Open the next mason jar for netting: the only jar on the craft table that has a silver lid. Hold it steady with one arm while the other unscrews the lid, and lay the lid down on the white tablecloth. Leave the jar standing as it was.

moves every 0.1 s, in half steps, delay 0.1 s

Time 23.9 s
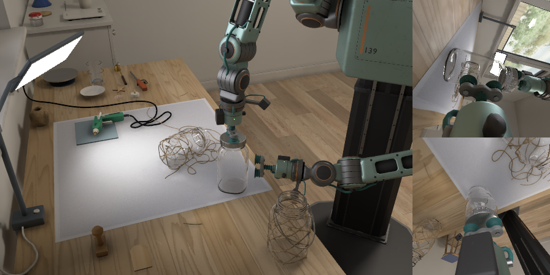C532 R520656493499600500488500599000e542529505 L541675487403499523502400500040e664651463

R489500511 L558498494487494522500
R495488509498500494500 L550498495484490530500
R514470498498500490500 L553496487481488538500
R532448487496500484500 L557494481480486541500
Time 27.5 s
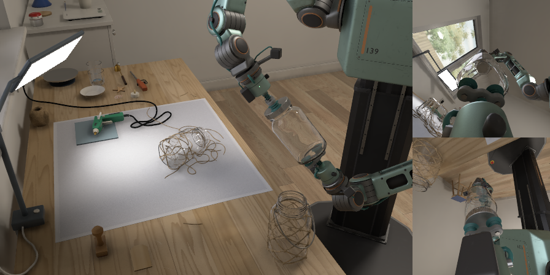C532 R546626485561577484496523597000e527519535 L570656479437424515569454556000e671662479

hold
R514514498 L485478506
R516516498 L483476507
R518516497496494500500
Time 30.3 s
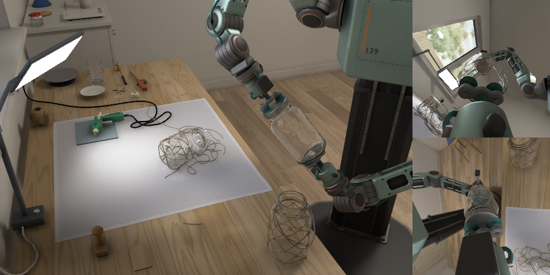C532 R546627485561577480426546451000e535517525 L572658479437424515570454555040e673662480

R500498500505494496500 L539554491502502495500
R490500502504498505500 L517548495510506481500
R479500506504500516500 L489536504517512467500
R468506511505500524500 L470522512521514461500
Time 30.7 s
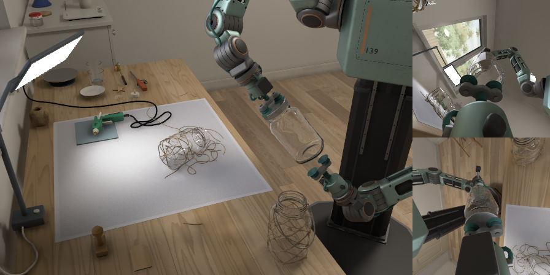C532 R544627486558580485426545451000e537517523 L575668478428432513565441548040e678664479

R460512512507500527500 L462514513522514459500
R453522512508500531500 L458514515523516456500
R453530512508500531500 L457512515521516457500
R452540515509500533500 L457510515521516455500
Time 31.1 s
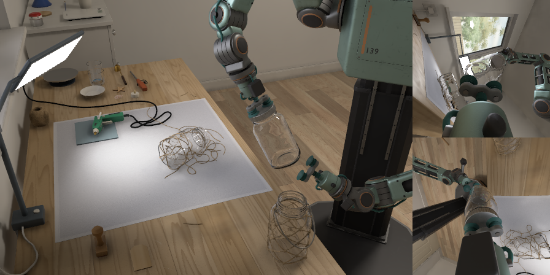C532 R534632489539592490417530453000e545516517 L567671481412454512548417530040e681660470

R454548514509500533500 L458510515521516455500
R456554513508500531500 L458512515521514457500
R458558513507500529500 L457512515521514457500
R460560512507500527500 L449510518520516458500
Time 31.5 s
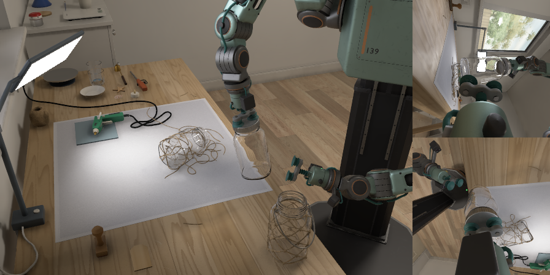C532 R525644491515599496412512454000e549522506 L557674484403481517521403511040e679656462

R465558510505500524500 L441508519518514460500
R475546508505502517500 L430508519513510473500
R487532505502502510500 L426508519507506484460
R494520502500500504500 L428506520
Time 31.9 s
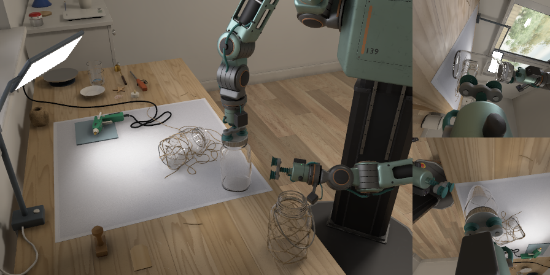C532 R519655493502600499411502455000e550531499 L543676488403499524501400500040e666651461

R499512503 L438504518
L454504514
L468504506
R497510499502500499500 L477502503
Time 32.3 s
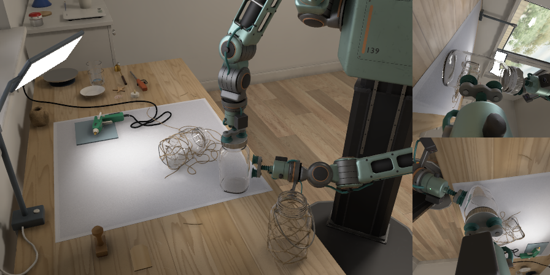C532 R519655493501600499411501454000e549531498 L532677491403500524500400500000e655650467

L484502502
L486502503
L481502506
R497510503
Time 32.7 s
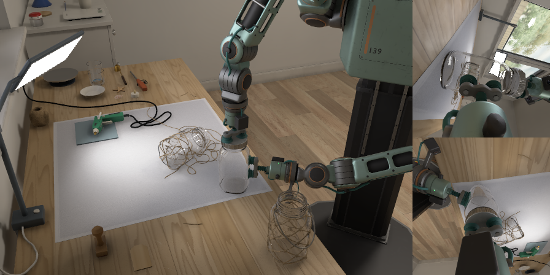C532 R519655492500600500411500454000e548532498 L531677491403499524501400499000e652649470

hold
L475504512
hold
R491516506 L476506510
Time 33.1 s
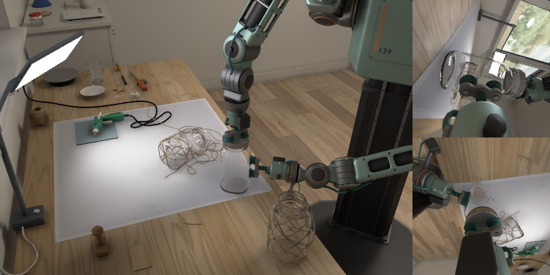C532 R520655493499600500411500454000e544534499 L532677491403498524501400499000e648648473

R500510500 L488506503
R510506494499502498530 L501506497
R514500492 L504506494
R512494493499500498500 L502506495
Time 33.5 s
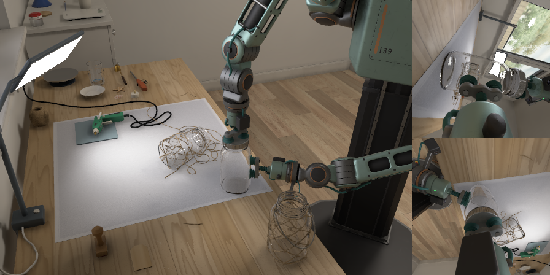C532 R521655493500600500411500455000e544534499 L533677491403499524501400500000e650649472

R508480493
R506472493499506498500
R511474491500542500500
R519476488503582501500 L517504489
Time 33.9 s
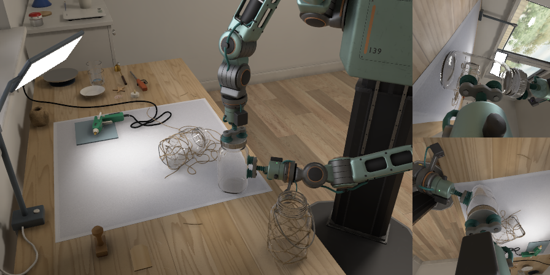C532 R519652494502600498406501467040e550527501 L529678492403500524500400501000e654649469

R524482484503600503500
R516492491503604501500
R500500500500602500500
R490506506499604498500 L495504504
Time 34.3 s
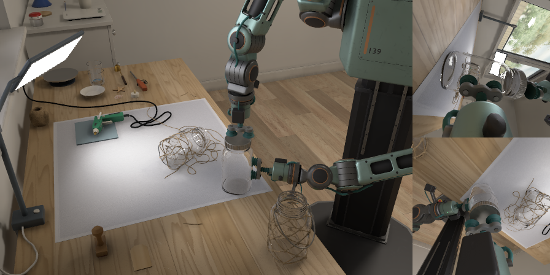C532 R523649491499600499409500541040e550524504 L533678490403499524501400500000e656650467

R491506506499604498500
R498502501500604500500
R503498497500604500500e489496511
R501498497500604500500
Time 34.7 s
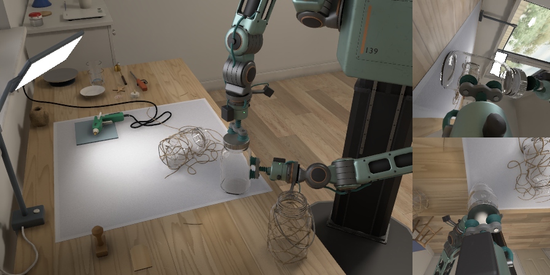C532 R522650492499600499464500593040e546523507 L533678490403499524501400501000e656650467

R498500501500602500500
R496502501500602500500
R498502501500602500500
R499500498500604500500
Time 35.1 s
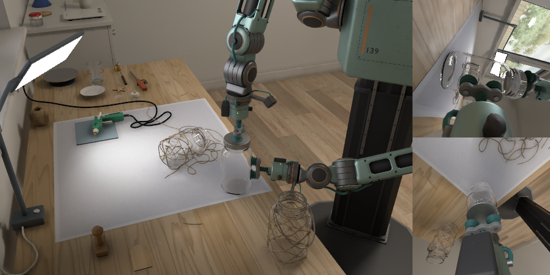C532 R522650492499600500540500592040e543523510 L533678490403500524500400501000e656650467

R499500498500604500500
R498502501500604500500
R499502503500602500500
R498500501500594500500
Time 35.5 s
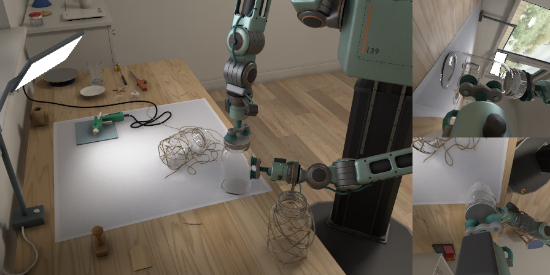C532 R522650492499600501593500537040e538523514 L533678490403500524501400501000e656650467

R500500500500560500500
R500500500500522500500
hold
hold
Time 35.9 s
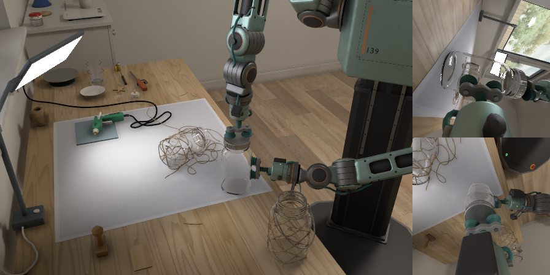C532 R522650492500600501599500511040e536523515 L533678490403500524501400501000e656650467

R493510505500500500460
R490518508
R493522505
R496520501
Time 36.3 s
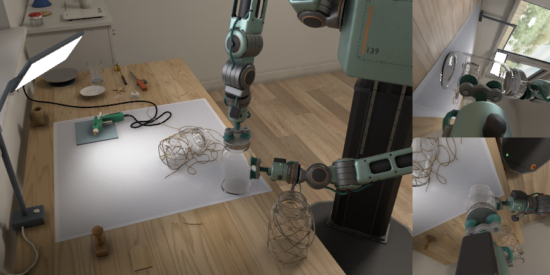C532 R521653493500600501599500511000e535525514 L533678490403500524501400501000e656650467

R500514500
R498514501500496500500
R498512501502480499500
R498510501502458499500
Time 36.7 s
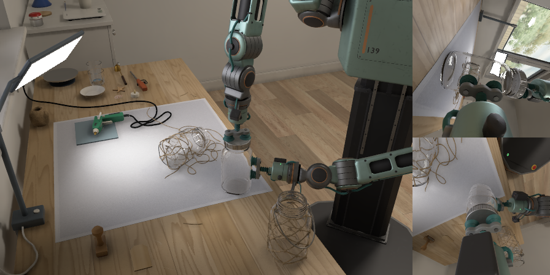C532 R521653493499600500599500517000e534526514 L533678490403500524501400501000e656650467

R498510501500428500500
R498508501500404500500e523504476
R498508501500392500500e527504472
R498506501500390500500e524504475
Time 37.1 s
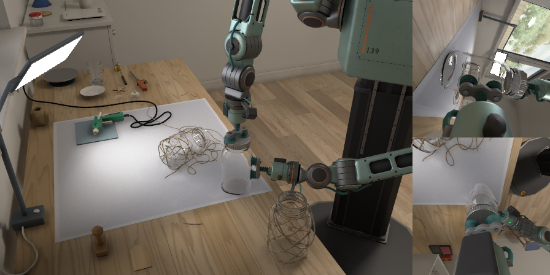C532 R521653493499600500569501573000e539526510 L533678490403500524501400501000e656650467

R498506501501390502500
R498504501501392502500
R499504503500392500500
R499504503500390500500
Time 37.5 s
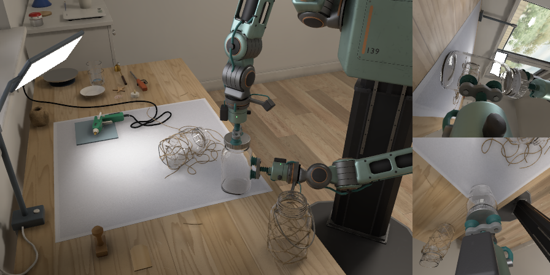C532 R521653493499600500494500600000e543526506 L533678490403500524501400501000e656650467

R499502503500390500500
R498502501500388500500
R498500501500390500500
R499500503500390500500
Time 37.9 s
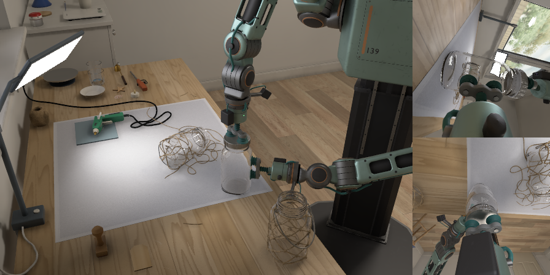C532 R521653492500600499423500564000e547527503 L533678490403500524500400501000e656650467

R499500503500392500500
R498498501500392500500
R498498501500390500500
R498498501499390498500e520508481
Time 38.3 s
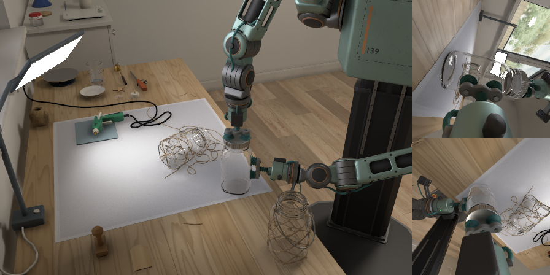C532 R521653493500600500401500488000e551528500 L533678490403500524500400501000e656650467

R496498501499390498500
R498496501500392500500
R498496501500392500500
R498496501500392500500
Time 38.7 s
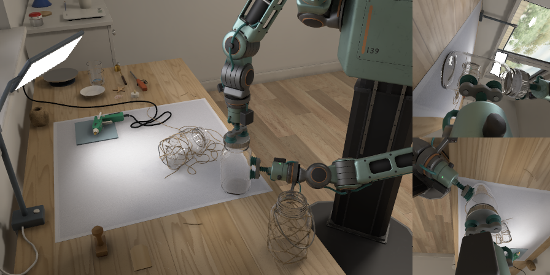C532 R521653493501600500441500419000e556530496 L533678490403500524500400501000e656650467

R498494501500392500500
R498494501499392498500
R498496501499392498500
R498498501500400500500
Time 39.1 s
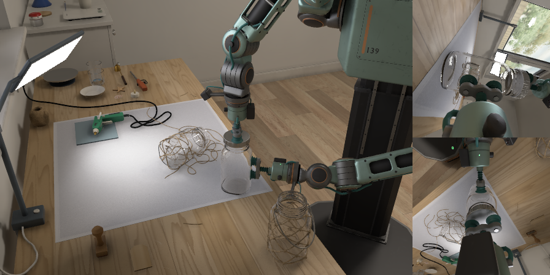C532 R521652493501600500518500402000e559532493 L533678490403500524501400501000e656650467

R498490501500438500500
R500480500500478500500
R498470501
R498466501
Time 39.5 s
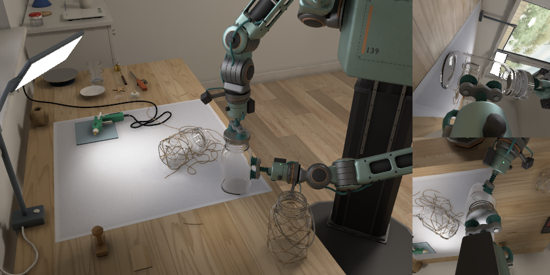C532 R521647493501600500545500410000e563530494 L533678490403500524501400501000e656650467

R498478501
hold
hold
hold
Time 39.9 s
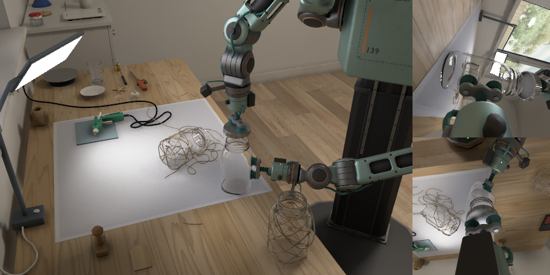C532 R521644493501600501544500410000e564528495 L533678490403500524500400501000e656650467

hold
hold
hold
R497502499
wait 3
R480490497498520505500
R458482493493544509500e491490510
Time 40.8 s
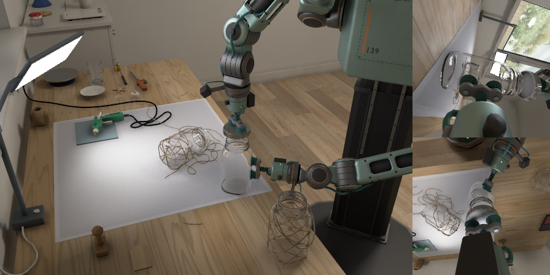C532 R520644493500600500543500410000e563527495 L533678490403500524500400501000e656650467

R430488487488564513500e474498510
R405502484485578517500
R393520481487588516500
R388536478488596513500
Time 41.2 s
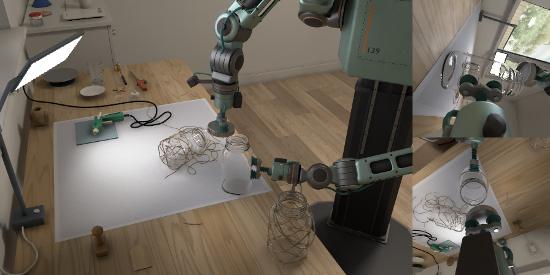C532 R504643489488599494493493400000e554529497 L533678490403500524501400500000e656650467

R395550480490600506500
R402562481489600500500
R415576481491598493500
R426590482493598488500
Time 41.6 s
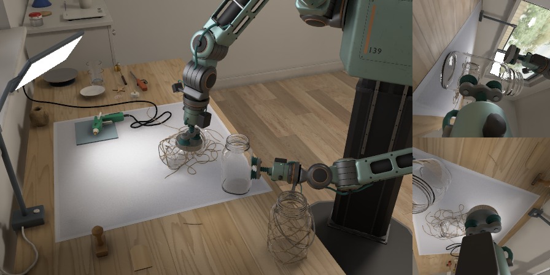C532 R483653484483598499428486432000e535543500 L533678490403500524500400500000e655649468

R442602485493590483500
R458612487492580480500
R475612491493560481500
R489606494493540488500
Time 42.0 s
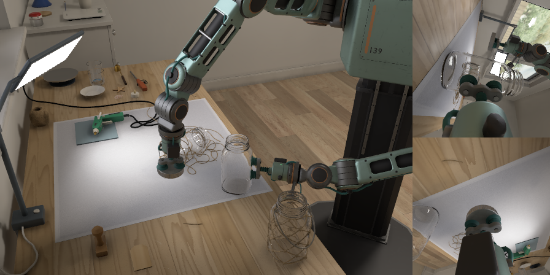C532 R472675481496600501401496490000e518566506 L533678490403500524500400501000e655649468

R499588496495522493500
R505564496
R507538495
R504522499500500500500
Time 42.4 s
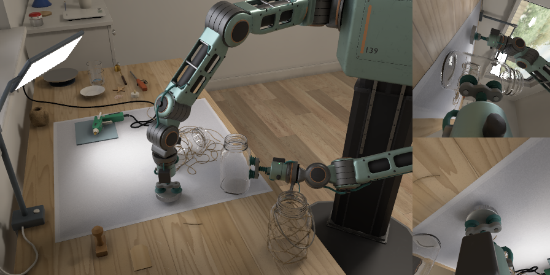C532 R471692481500600499400500504000e516579507 L532678490403500524501400501000e656650467

R500510500
hold
hold
hold
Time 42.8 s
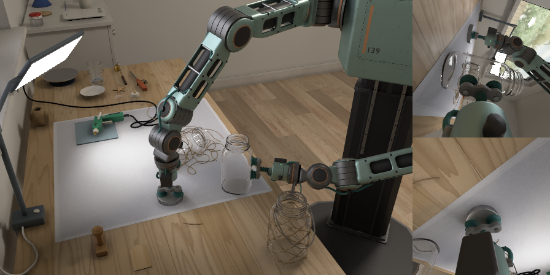C532 R471693481500600499400500504000e516580507 L533678490403500524500400501000e656650467

R499508503499500498530 L495492498502498499500
R499506503 L493478492502494499500
R501490502495504493500 L486460486502490499500
R503470503488512486500 L481452480500488500500
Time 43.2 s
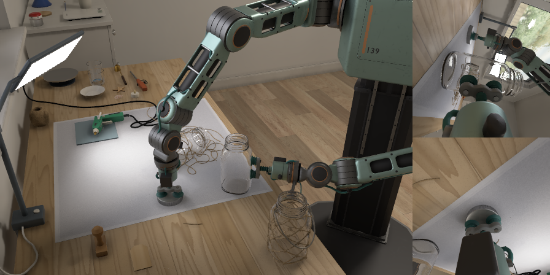C532 R471693481501600499400501504040e515579508 L532675489402501521499400500000e656649466

R511454500478520479500 L478444472499488503500
R518450501471528471500 L476440467499486503500
R526454505464534463500 L472440464501484502500
R532460509459536458500 L470446463501482502500
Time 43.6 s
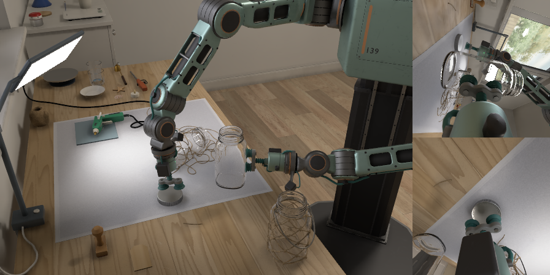C532 R474683481516597480404520520040e506571523 L527663482401500511500400500000e654646464

R536464514457538457500 L473450466500484500500
R537464517458538459500 L477456470500486500500
R542460520458540459500 L482464477501488502500
R545460521459538456500 L488474481501490502500
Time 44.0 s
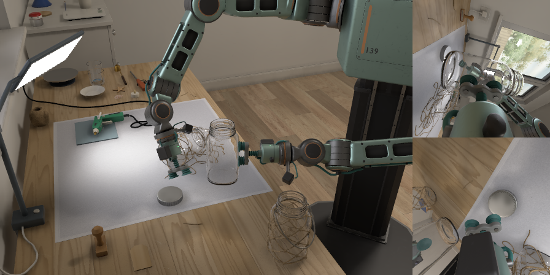C532 R482675484532577445423555533040e497571548 L521653475400500499500400500000e650643463

R545458525457538457500 L494486490
R545456527457540457500
R550452527457540457500
R551450529457538457460
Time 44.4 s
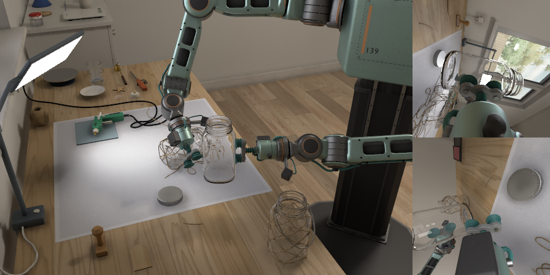C532 R491666489531546417455584530040e496579572 L520651473400500496500400500000e649643463

R552446527457538457500
R551444520458538459500
R547448498464534463500
R540458477471528471500
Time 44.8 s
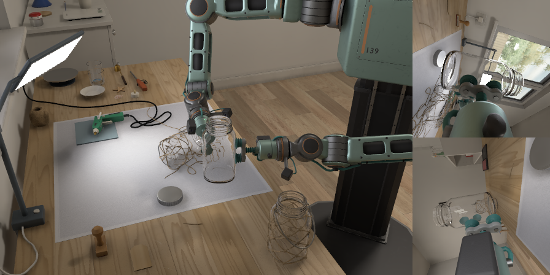C532 R502655493513511401489599510000e498587582 L520651473400500496500400500000e649643463

R526476462483516483500
R511492457
R503500464 L500498500
R503502475
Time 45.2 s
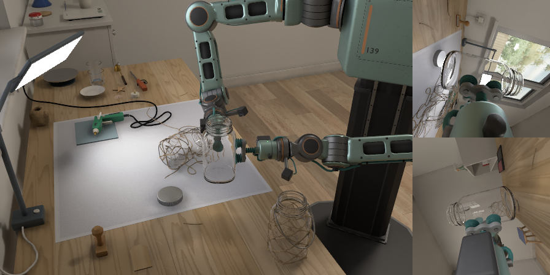C532 R507650485504500400500600500000e497591574 L520651473400500496500400500000e649643463

R503500481
R504500479
hold
R506500487500500500500
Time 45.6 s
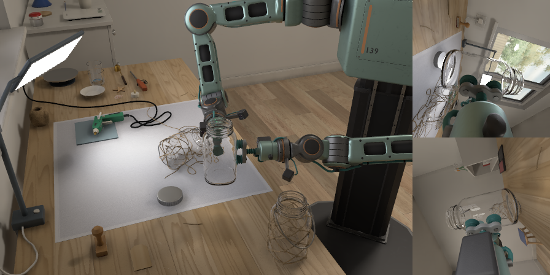C532 R507651482504500400500600499000e496591572 L520651471400500495500400500000e650643463

hold
hold
R505500496 L496496512500502500530
R504500500 L499498513
